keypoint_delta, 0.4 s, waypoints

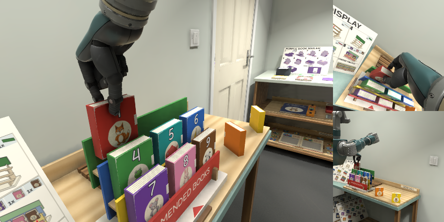R -100 89 291, 1 100 5, -75 -3 66, 8, tips 15 31 124, 15 63 125, 7 45 63, -10 43 56, -22 42 51. Base. Camera 373, -2 34 94, 100 5 0

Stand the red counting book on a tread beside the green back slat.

R500518500494499506507500495t501511497i502490497m500500500r500499500l501499501 B500500500
